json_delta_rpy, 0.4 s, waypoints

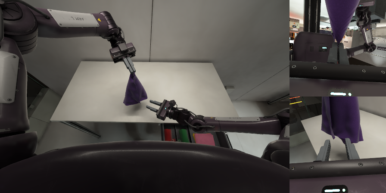R 412 -34 1085, 49 83 -25, 86 -51 0, 34. L 470 56 1314, -80 -47 -37, 50 -86 0, 2. Base. Head 0 58. Camera 126 -1 1642, 53 0 -85, 0 -100 0

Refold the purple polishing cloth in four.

{"right": {"position": {"x": -9.8, "y": 29.8, "z": -5.1}, "rotation": {"roll": 2.1, "pitch": -1.0, "yaw": -8.9}}, "left": {"position": {"x": 0.0, "y": 0.4, "z": -0.1}, "rotation": {"roll": 0.0, "pitch": 0.1, "yaw": 0.1}, "grip": 0.03}, "base": {"forward": -0.1, "left": -0.2, "turn_left": 0.0}, "head": {"pan": 0.0, "tilt": -0.1}}
